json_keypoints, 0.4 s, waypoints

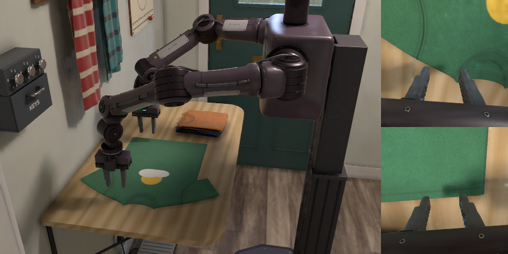R 602 -194 56, 0 -1 -100, 100 0 0, 44. L 600 198 61, 0 0 -100, -100 -5 0, 44. Base. Camera 146 1223 861, 16 -87 -47, -98 -18 0
{"right": {"points": [602.9, -192.7, 175.8, 570.4, -193.9, 56.0, 634.4, -193.9, 55.7]}, "left": {"points": [600.1, 198.0, 180.8, 567.6, 196.4, 60.9, 631.5, 199.9, 60.6]}, "base": [0.0, 0.0, 0.000]}

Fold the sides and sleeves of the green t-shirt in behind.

{"right": {"points": [604.1, -193.8, 171.8, 572.4, -193.5, 51.8, 636.4, -193.5, 51.9]}, "left": {"points": [602.6, 200.5, 172.8, 571.1, 200.8, 52.6, 635.1, 201.0, 52.9]}, "base": [-0.1, -0.2, 0.000]}
